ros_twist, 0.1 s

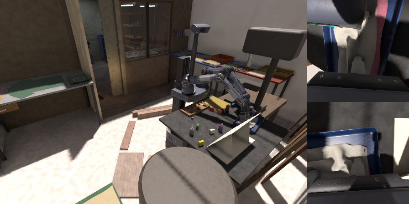R 721 -114 826, 35 0 -94, 1 -100 0, 0. L 694 22 825, 39 0 -92, -92 -1 -39, 0. Base. Camera 989 -1538 1759, -64 58 -51, 67 74 0

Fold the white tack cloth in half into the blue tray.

right_twist: {linear: {x: 0.000, y: 0.000, z: 0.000}, angular: {x: 0.00, y: 0.00, z: 0.00}}
right_gripper: {position: 0.000}
left_twist: {linear: {x: 0.000, y: 0.000, z: 0.000}, angular: {x: 0.00, y: 0.00, z: 0.00}}
left_gripper: {position: 0.000}
cmd_vel: {linear: {x: 0.000, y: 0.000}, angular: {z: 0.00}}
